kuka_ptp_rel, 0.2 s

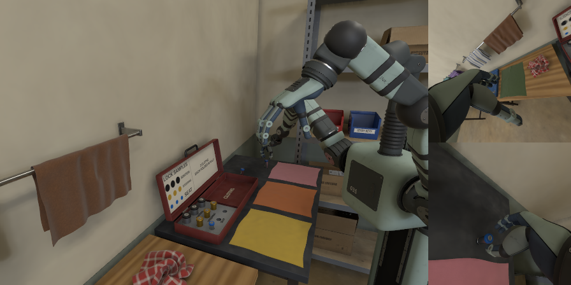R joints 153 32 -82 110 -30 4 -3, 213 -668 70, 0 0 -100, 45 -89 0, 37, tips 13 15 104, 20 64 106, 5 64 105, -8 34 56. L joints 158 1 23 39 73 -69 -61, 520 212 472, 0 0 -100, -100 0 0, 81, tips 13 10 103, 18 -89 104, 3 -89 105, -11 -90 102. Torso joints 599. Base. Camera 734 672 616, -14 -94 -30, -99 16 -2

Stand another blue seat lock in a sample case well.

R: PTP_REL {A1 -0.69, A2 1.33, A3 0.92, A4 -0.03, A5 0.37, A6 1.46, A7 -0.20}
R: GRIP(37.1)
